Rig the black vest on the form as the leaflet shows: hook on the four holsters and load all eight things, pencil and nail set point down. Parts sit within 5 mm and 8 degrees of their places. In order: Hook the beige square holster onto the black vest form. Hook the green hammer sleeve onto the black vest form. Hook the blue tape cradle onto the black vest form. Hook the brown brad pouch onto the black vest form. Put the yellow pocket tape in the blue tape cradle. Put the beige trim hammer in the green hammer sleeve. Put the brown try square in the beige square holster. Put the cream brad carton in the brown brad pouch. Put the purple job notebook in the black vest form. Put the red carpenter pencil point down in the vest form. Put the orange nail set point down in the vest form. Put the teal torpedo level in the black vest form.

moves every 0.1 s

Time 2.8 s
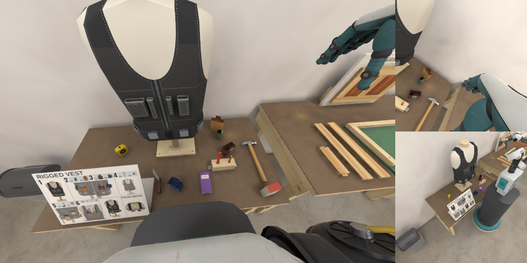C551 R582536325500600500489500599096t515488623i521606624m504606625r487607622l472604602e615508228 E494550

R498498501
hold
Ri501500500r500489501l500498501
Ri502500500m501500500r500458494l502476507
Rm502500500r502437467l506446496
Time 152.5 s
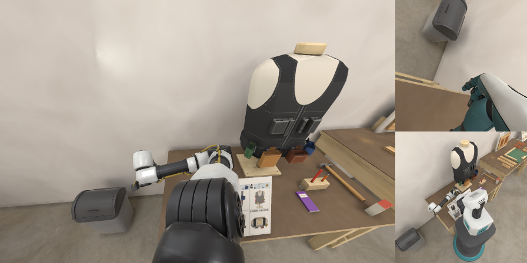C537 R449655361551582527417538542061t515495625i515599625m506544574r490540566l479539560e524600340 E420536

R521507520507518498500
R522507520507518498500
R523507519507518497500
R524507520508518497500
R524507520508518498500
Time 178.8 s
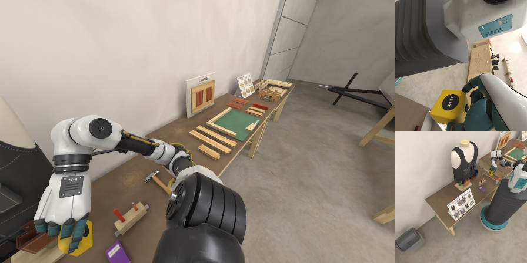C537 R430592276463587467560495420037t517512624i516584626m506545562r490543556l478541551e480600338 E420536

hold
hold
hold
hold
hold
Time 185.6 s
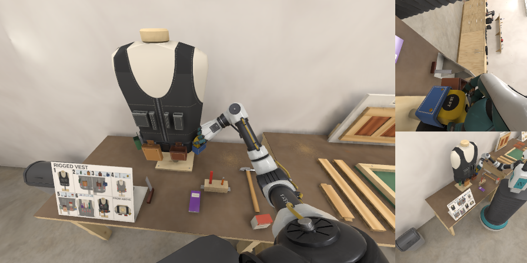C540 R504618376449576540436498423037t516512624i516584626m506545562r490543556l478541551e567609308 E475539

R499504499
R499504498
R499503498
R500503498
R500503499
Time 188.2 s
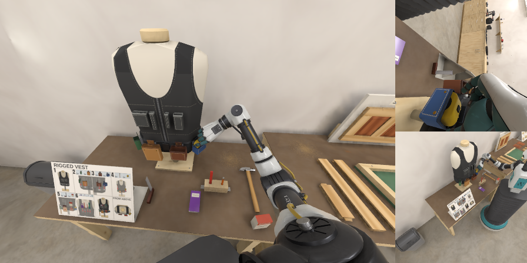C540 R507618374449576541436498423052t515501624i515593626m506544574r490540566l478539560e571608307 E475539

R508485491
R505488494
R502493496
hold
hold
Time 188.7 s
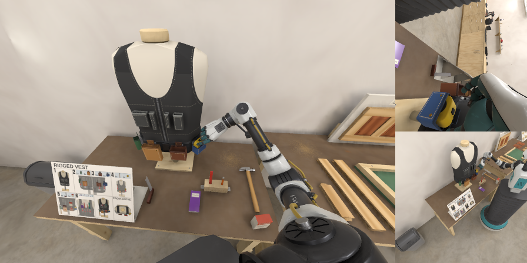C540 R509614371449576541436498423052t515501624i515593626m506544574r490540566l478539560e576606306 E475539

hold
Rt500499500i500501500
Rt500496500i502504500m499501511
Rt500492500i505509500m498513534
Rt500490499i506511499m499544547
Rt500491499i506508499m501557536
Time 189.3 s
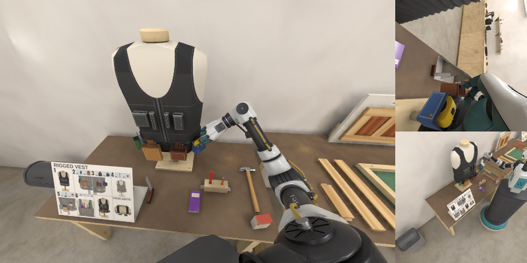C540 R509614372449576540436498423081t515491624i521604625m504571620r490540566l478539560e576606306 E475539

Ri504503499m502542514
Rm501523501
hold
hold
hold
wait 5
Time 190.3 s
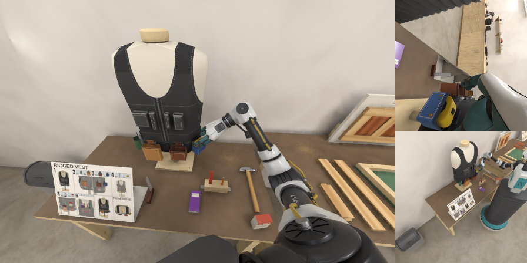C540 R509614372449576540436498423096t515488623i524606624m506606626r490540566l478539560e576606306 E475539

R504498498497503498500t500514501i500487501m500491499
R509498496494506496500t500516501i500484501m500488499
R513498495492509495500t500514500i500487500m500488500
R516499494491512494500t500512500i500488500m500487501
R517501494490514493500t500508500i500494500m500487500
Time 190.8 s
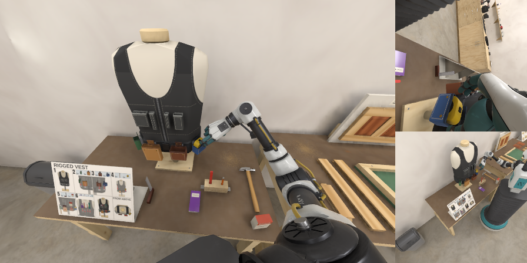C540 R516615370462584537425495434063t515508624i523585625m506588626r490540566l478539560e581603305 E475539

R517502495490515493500t500506500i500495500m500494500
R516503497490516493500t500503500i500497500m500496500
R515504498491516493500t500506500i500497500r500500499
R514505499492517494500t500500501i500499500m501500500r500500501
R513505500492517495500t500499500m500499500r500500501
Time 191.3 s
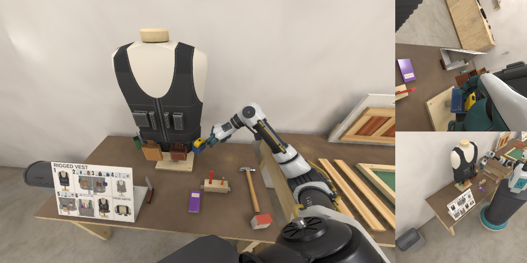C540 R525618369482594530408495461053t515513625i523581625m506582625r490540566l478539560e589600301 E475539

R512506500492517495500m500499500
R512507501493517495500
R512508501493518495500
R512508502493518496500
R511508502494518496500
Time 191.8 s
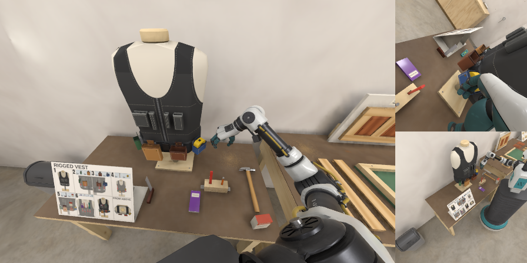C540 R533623370498598520400500492054t515512624i523581625m506581625r490540567l478539560e592598299 E475539

R511508502495519496500
R510509502496519497500
R511509503496519497500
R511509503496519497500
R511510503496519497500
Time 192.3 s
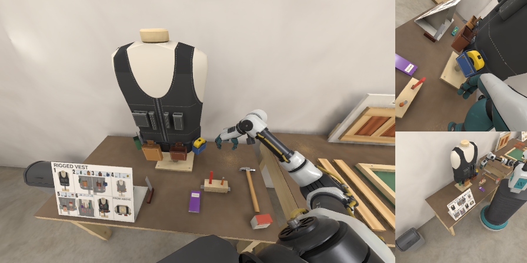C540 R539628371509599510404506526054t515512624i523581625m506581625r490540567l478539560e595598295 E475539

R511510503496519497500
R511510503497519497500
R511510503498519497500r500500499
R511510503498519498500
R512510503498520498500
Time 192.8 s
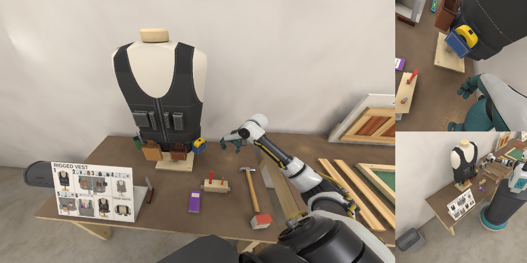C540 R546634373515599500419512557054t515512624i523581625m506581625r490540566l478539560e595601292 E475539

R512511502499520498500
R511511502499520498500
R511510502499519498500
R512511502500520498500
R512511502500519499500
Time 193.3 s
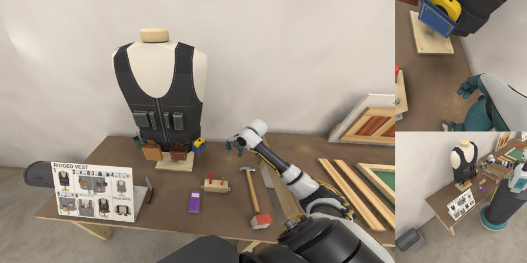C540 R553641374517598493445515582054t515512624i523581625m506581625r490540566l478539560e594605289 E475539

R513511502500520499500
R513510502501520499500
R512511501501520499500
R512510501501519499500
R512511500500519499500
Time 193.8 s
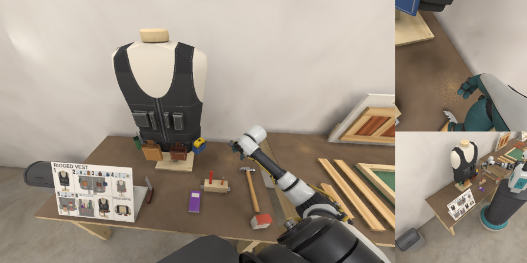C540 R560647375514598488478515596054t515512624i523581625m506581625r490540566l478539560e592610286 E475539

R513511500501520499500
R512511500501520499500
R512511500501520499500
R512510501501520500500
R512510500502519499500
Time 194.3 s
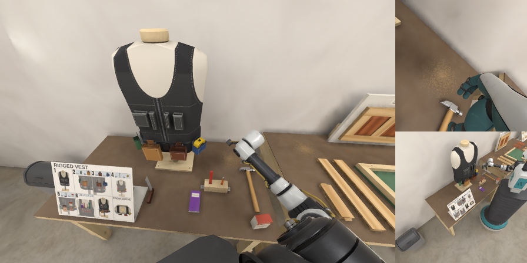C540 R566653376509598485514513598054t515512624i523581625m506581625r490540566l478539560e587615284 E475539

R512510500502519499500
R512511499502519499500
R512511500502520499500
R511510500502520499500
R511510499502520500500
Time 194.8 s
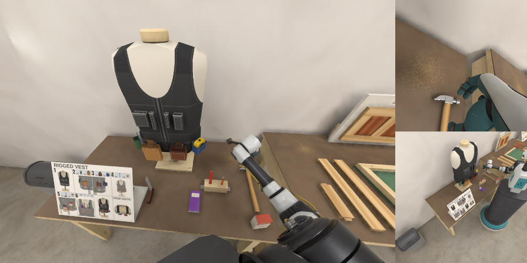C540 R573660376505599486548510587054t515512624i523581625m506581625r490540566l478539560e582619283 E475539

R510510499502519500500
R510510499502519499500
R510510499502520499500
R510510499502520499500
R509511498502520499500
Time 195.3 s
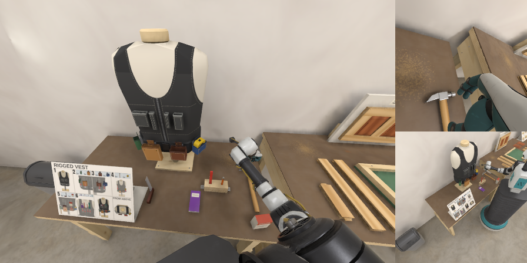C540 R579666376501599489575507565054t515512624i523581625m506581625r490540566l478539560e576622285 E475539

R509510498502519499500
R509510499502519499500
R508510499502520498500
R507510498502520498500
R506510498503519499500
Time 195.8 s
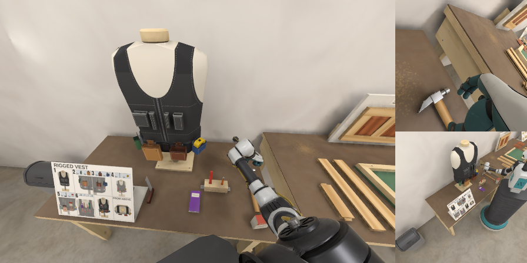C540 R583672375499600492594503535054t515512624i523581625m506581625r490540566l478539560e568624289 E475539

R506509498503519499500
R505510498503519499500
R504509499503519498500
R503508498503517498500
R501506498503515499500
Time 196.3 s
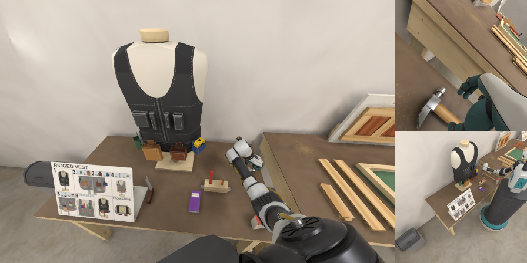C540 R586678375500600498600500503054t515512624i523581625m506581625r490540566l478539560e562623294 E475539

R501504498502512499500
R500503499501508499500
R500501499501504500500
hold
hold
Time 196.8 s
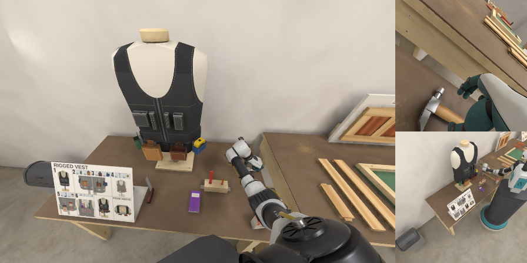C540 R586680375500600500600500492054t515512624i523581625m506581625r490540566l478539560e560623296 E475539

hold
R499511499t500505500i500495500m500495500
R500524499
R499531499t500501500i500499500m500499500
R499530500500499499500t500507499i500497499m500497499
R499525499t500502500i500498500m500498500
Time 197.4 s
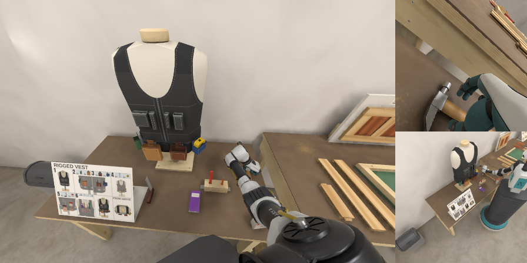C540 R586692375500600499600500493045t515517624i523577625m506577625r490540566l478539560e554622299 E475539

R499518498t500507499i500496500m500496499r500500499l501501499
R499508498501500500500t500499500i500500501m500500501r500500501l501500500
R499502498i500501500m500501500r500500501
R500498499t500497501
hold
hold
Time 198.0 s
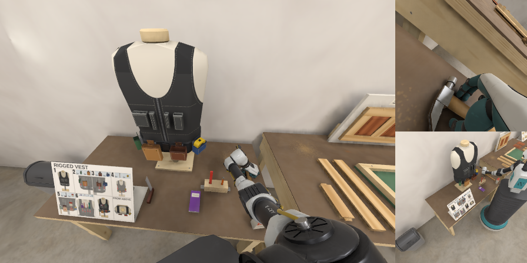C540 R586697375500600500600500493042t515518625i523576625m506576625r490540566l479539560e551621301 E475539

hold
hold
R500497499
hold
R500498499
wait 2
Rt500506500i500496500m500496500
hold
Rt500506500i500496500m500496500
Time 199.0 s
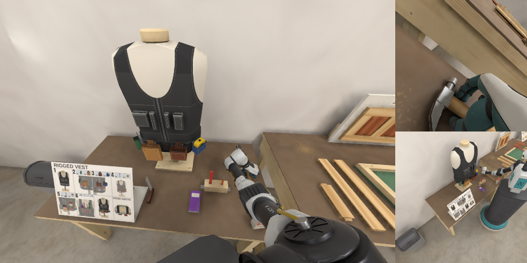C540 R586697375500600500600500493035t515522625i523573625m506573625r490540566l479539560e551621301 E475539

Rt500505500i500496500m500496500
Rt500504500i500496500m500496500
Rt500504500i500496500m500496500
Rt500505500i500496500m500496500
Rt500505500i500496500m500496500
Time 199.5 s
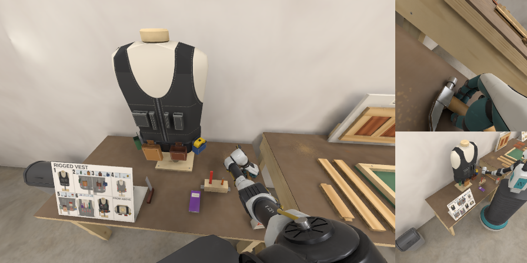C540 R586697375500600500600500493024t515528625i523567625m506567625r490540566l479539560e551621301 E475539

Rt500501499i501500500m500501500
Rt501511497i499496499m500496499r500500498l500501499
Rt502521492i499490497m500491496r500500497l500500498
Rt503528489i498486496m500487495r500500497l500500497
R500496499r500500497l501500497
R500489499i498486496m499487495r500500497
